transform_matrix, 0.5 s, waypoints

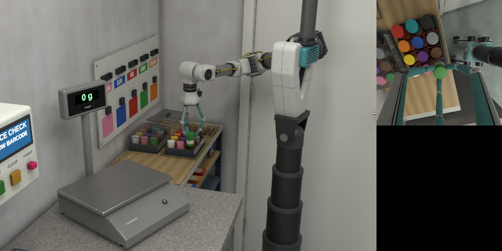R 480 -16 117, 0 0 -100, -88 47 0, 30, tips 0 -18 199, 20 12 199, -20 12 199. Base. Camera -603 1605 878, 52 -78 -35, -83 -56 0
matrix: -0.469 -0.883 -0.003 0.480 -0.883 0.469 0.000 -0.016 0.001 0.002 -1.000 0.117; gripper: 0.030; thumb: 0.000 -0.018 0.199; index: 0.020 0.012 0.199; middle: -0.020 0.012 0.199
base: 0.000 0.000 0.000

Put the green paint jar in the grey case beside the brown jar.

matrix: -0.469 -0.883 -0.013 0.482 -0.883 0.469 0.016 -0.016 -0.008 0.019 -1.000 0.076; gripper: 0.014; thumb: 0.000 -0.009 0.196; index: 0.007 0.004 0.195; middle: -0.008 0.005 0.195
